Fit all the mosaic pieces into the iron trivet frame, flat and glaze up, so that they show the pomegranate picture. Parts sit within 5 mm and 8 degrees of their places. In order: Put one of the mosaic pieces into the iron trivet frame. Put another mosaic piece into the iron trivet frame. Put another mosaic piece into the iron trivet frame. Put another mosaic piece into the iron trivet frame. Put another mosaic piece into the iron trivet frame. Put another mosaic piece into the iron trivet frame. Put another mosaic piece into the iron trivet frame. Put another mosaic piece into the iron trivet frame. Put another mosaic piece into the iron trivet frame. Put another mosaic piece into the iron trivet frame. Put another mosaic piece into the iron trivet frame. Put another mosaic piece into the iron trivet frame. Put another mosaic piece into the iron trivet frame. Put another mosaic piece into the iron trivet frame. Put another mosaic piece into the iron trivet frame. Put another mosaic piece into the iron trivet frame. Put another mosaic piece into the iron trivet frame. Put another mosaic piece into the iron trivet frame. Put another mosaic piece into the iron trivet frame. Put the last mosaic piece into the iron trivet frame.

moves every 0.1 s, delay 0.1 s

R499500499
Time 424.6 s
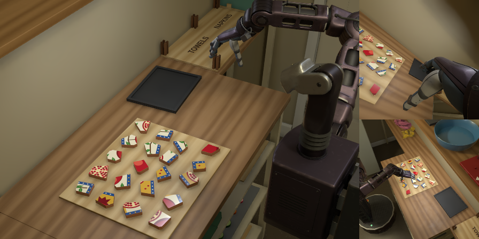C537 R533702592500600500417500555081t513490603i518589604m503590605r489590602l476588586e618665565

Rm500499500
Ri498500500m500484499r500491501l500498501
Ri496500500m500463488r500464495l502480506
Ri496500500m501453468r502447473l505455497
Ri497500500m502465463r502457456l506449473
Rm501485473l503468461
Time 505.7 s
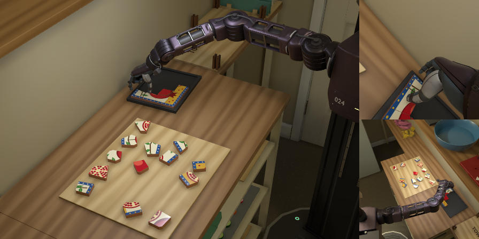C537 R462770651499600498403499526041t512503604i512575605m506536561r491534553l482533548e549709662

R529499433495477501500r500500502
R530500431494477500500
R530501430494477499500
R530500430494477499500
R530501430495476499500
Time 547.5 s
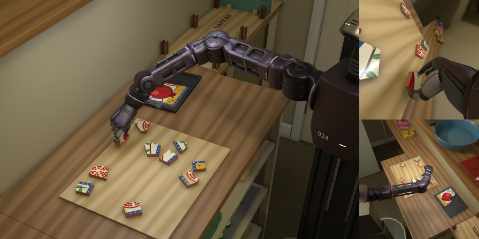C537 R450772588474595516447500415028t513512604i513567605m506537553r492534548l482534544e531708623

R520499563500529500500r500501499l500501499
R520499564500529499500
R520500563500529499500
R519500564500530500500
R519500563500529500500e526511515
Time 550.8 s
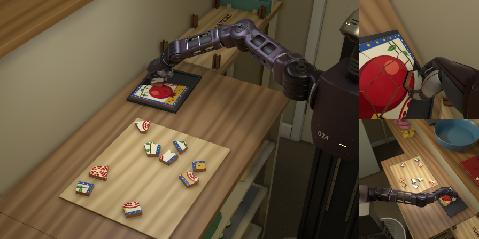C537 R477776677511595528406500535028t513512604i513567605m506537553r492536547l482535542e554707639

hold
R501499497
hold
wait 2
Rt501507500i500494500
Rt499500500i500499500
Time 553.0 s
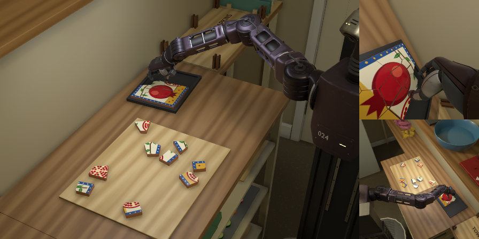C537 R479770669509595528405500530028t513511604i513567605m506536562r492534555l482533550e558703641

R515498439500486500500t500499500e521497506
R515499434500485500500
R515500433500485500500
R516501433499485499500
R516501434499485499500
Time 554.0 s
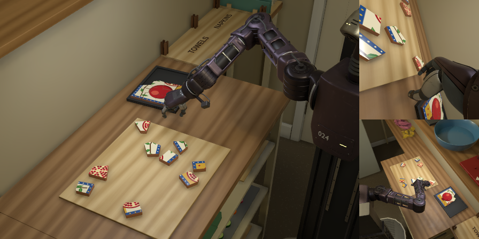C537 R493770608494595530402499482029t512511604i513568605m506536562r492534556l482533550e566702643

R514507440499486499500e472509491
R513509449499488500500e474510491
R510509460499491500500e476509490
R506507475500494500500
R503503487
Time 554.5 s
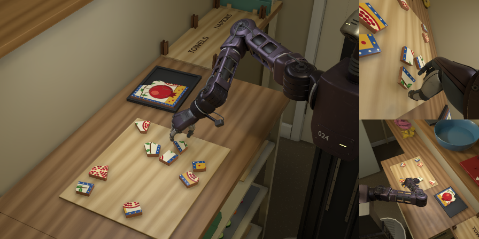C537 R499774583488595527407500462029t512511604i513568605m506536562r492534556l482533550e552706638

hold
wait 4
R500500500
hold
R500501500
hold
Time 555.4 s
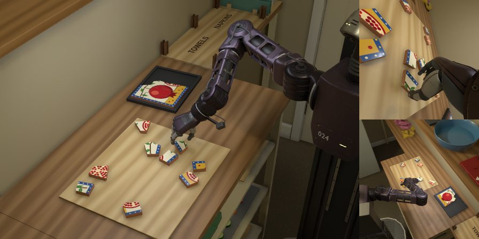C537 R499774583488596527408500462029t512511604i513568605m506536562r492534556l482533550e551707638

hold
hold
R501504499
R502508498
R502510498
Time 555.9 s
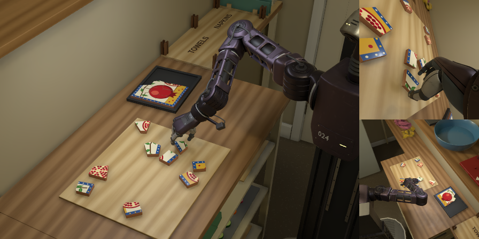C537 R500776583488596527408500462029t512511604i513568605m506536562r492534556l482533550e551707637

R501509498
R500507499
R500504499t500505500i500495500
hold
Rt500505500i500495500
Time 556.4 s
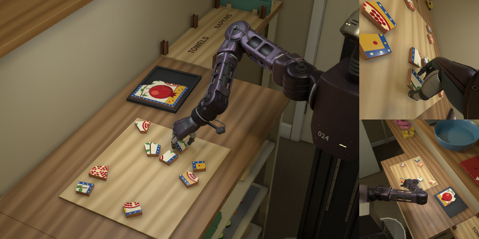C537 R500779583488595527408500462026t513513605i513566605m506536562r492534556l482533550e549707637

Rt500504500i500495500
Rt500504500i500495500
Rt500500499i500499500
Rt500505499i500495499m500500499r500500499
Rt501510498i501490498m500500497r500500497l500500498
Rt501512498i502488497
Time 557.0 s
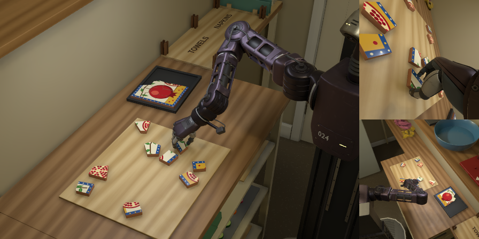C537 R500779583488596527408500462020t513516604i512561605m506536562r492534555l482533550e549707637

R501496499m500500497l501500498
R501492499t500513498i501488498m500500497r500500498l501501498
R501486499t501513498r500500498
R500482501m500500497r500500498l500500498
R495482508500502500500r500500498l500500498
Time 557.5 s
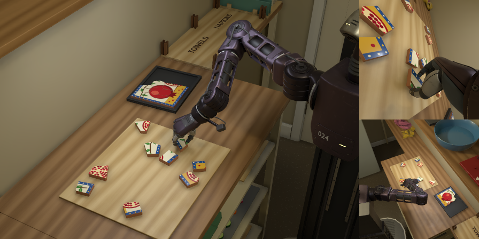C537 R500775583488596527408500462019t513517604i512561606m506537557r492534552l483534546e550707637

R490485518500506500500
R482491531501510500500i502488497m500500498r499500498l500500498e514500506
R476496541501514500500
R471499550500516500500
R469500554500518500500m500501499r500501499l500501499
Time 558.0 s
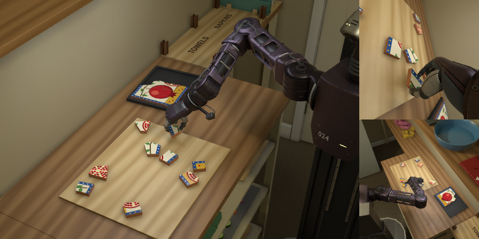C537 R492770596493595529403500475019t513517604i513560605m506537554r491534549l482533544e556705640

R468499556500518500500
R467499557501519500500e496503499
R467499557501519501500
R467499556501518501500m500500499r500501499l500501500
R467500557501518500500
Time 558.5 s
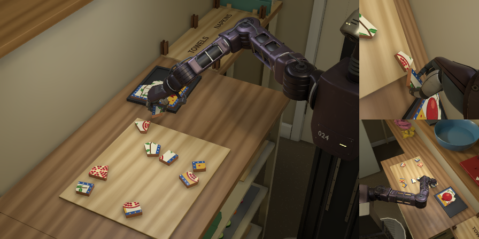C537 R477770624502596529400500506019t513517605i513560605m506538553r492535548l482534543e556705640

R468499556501518500500
R469499553500518501500
R471499548501516501500
R477499539501513501500
R483499528501509500500
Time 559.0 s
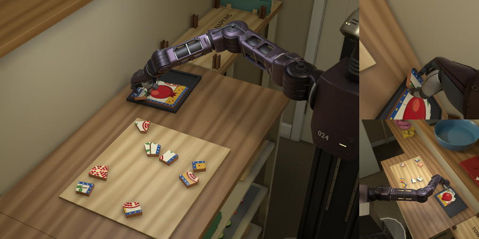C537 R461770651511596527406500535019t513517605i513560605m506537552r492535547l482535543e543706633

R491499514501505500500
R497499504
hold
hold
hold
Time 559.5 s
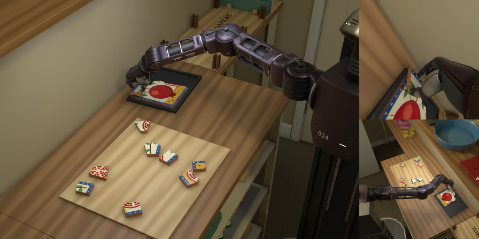C537 R459770655512595527408500539019t513517605i513560605m506537552r492535547l482535543e540707631

hold
hold
R501499498
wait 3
B496499500
B484495500
B468491499
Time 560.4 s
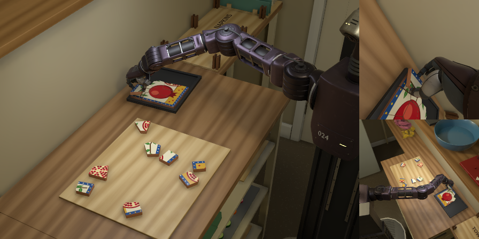C537 R459770655512595528408500539019t513517605i513560605m506537552r492535547l482535543e540707631

B456487499
B452486499
B458487499
B471492499
hold
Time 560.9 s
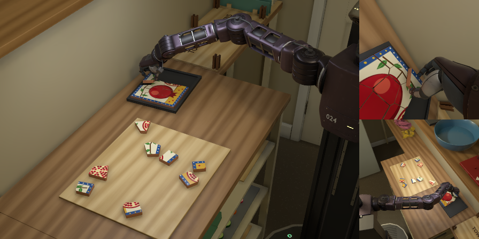C537 R471770677512596527408500540019t513517605i513560605m506537552r492535547l482535543e550707650

hold
hold
R500499498
hold
hold
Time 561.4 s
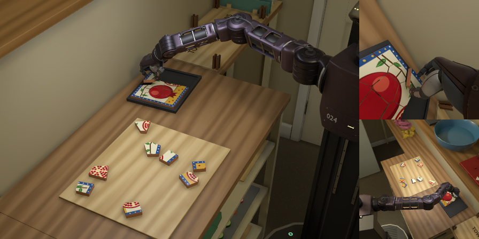C537 R471770676512595528408500540019t513517605i513560605m506537552r492535547l482535543e552707652

hold
hold
R492507504500501500500
R486513509
R486514508
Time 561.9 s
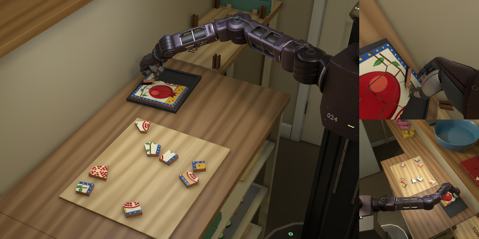C537 R469772678512595527408500540019t513517605i513560605m506537552r492535547l482535543e551707652

R493508503
R500504499
R503502498500501501500
R503502498
R502501497
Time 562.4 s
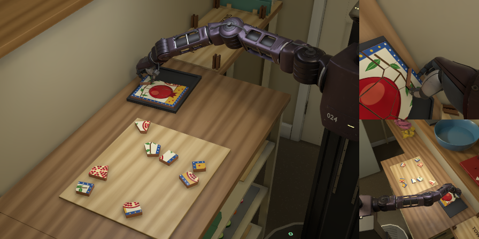C537 R467776680512596527409500541019t513517605i513560605m506537552r492535547l482535543e545709647

hold
R502499497
hold
R502500498
hold
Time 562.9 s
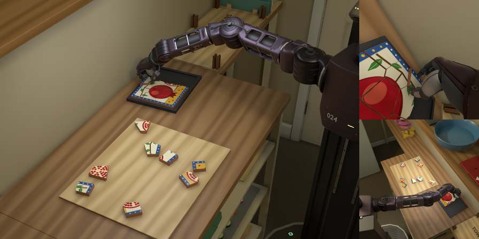C537 R467776679512596527409500541019t513517604i513560605m506537552r492535547l482535543e545709647

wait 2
R501500499t501506499i501494499
Rt501500500i500499500
Rt500498500i500502500
Rt500496500i500504500
Rt500496500
Ri500502500
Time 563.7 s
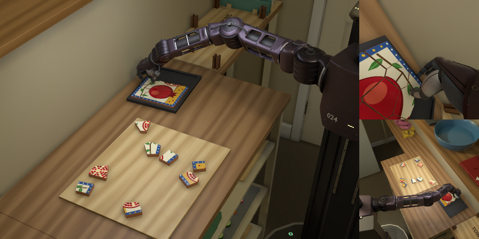C537 R467776679512596527409500541023t512515604i513564606m506537552r492535547l482535543e545709647

hold
Rt501497500
R501498499t501497500
R501495499t501497500
R501491498
R501487498t500501500m500499505r500499504l500500502
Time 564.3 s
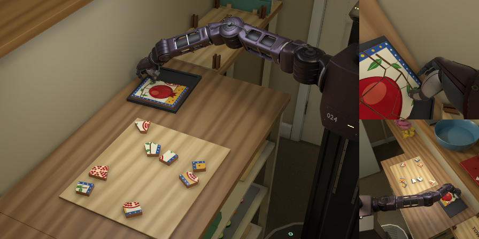C537 R467776679512596527409500541027t513511604i513565605m506537552r492535547l482535543e545709647

R503486493500497500500t500491500i500512500m500499507r500499503l501498504
R506488484500492500500m500499507r500498503l500499503
R510491470499484500500m500500505r500499504l500499504
R515493456497477500500l500499504
R518495444496470500500l501499502
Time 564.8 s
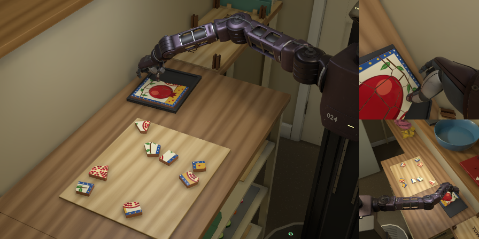C537 R469771672508596528404500528041t513503604i513576606m506536561r492533553l482534548e551707652

R520498436496466500500m499500501r500500502l500500501e526498516
R520500432495464500500l500500501e521500511
R520500431495464499500m500500501e514500507
R520500431495463498500
R520500431495463498500
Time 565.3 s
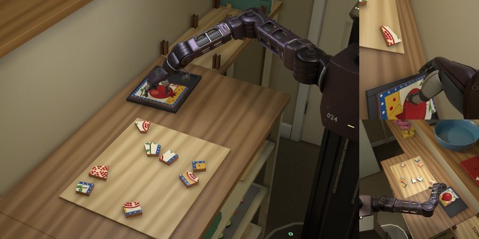C537 R478770642494597522404500473042t513502604i513576606m505536562r492533555l482533550e562705659

R520501432495463497500
R520501431496464497500e490503495
R520501431496464496500e484507492
R520501430496463496500
R519500431497463496500
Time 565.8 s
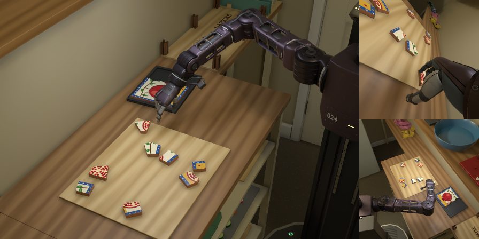C537 R487770610489599510436501423042t513502604i513576606m505536562r492533555l482533550e560705658

R519500431498463496500
R519500431498463495500
R519500431498463495500
R519501431499464495500
R519502432500464495500
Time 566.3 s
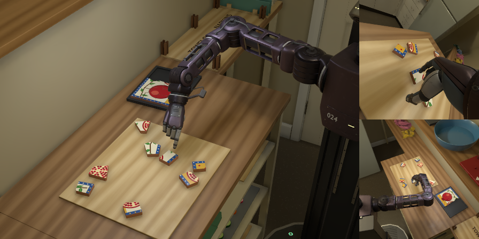C537 R496770577493600501492501400042t513502604i513576606m505536562r492533555l482533550e545707647

R518504434500465495500
R517507438500467496500
R515508447500472497500
R512508459501478498500
R508507474501487499500e488503471
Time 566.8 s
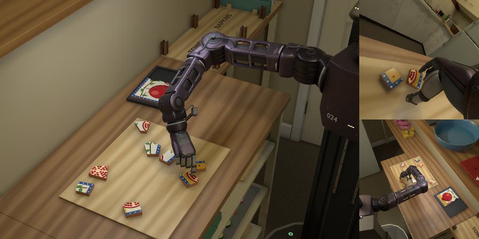C537 R505774546500600500547500412042t513502604i513576606m505536562r492533555l482533550e525711619

R504503488500494500500e494499485
hold
hold
hold
hold
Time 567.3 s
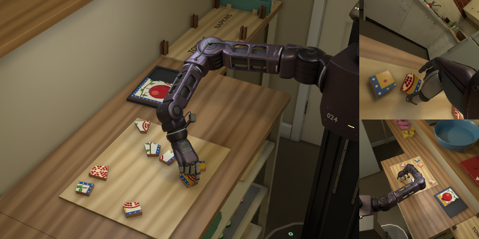C537 R505774543500600500552500414042t513502604i513576606m505536562r492533555l482533550e524710615

hold
hold
R501500501
hold
hold
R501499500
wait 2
R501503499
